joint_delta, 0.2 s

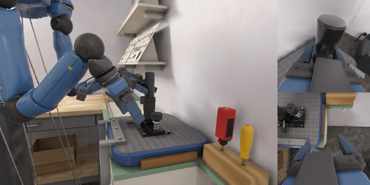R joints 19 2 129 22 -106 -33, 482 -265 220, 47 23 -85, 44 -90 0, 94. L joints -4 -1 114 43 -58 -42, 571 49 242, 69 -63 -35, -67 -74 0, 67. Torso joints 804. Base. Camera 491 -733 368, 3 98 -17, 100 -3 1

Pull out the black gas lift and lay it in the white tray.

R500500501500500500500 L500499501500500500460 B500500500
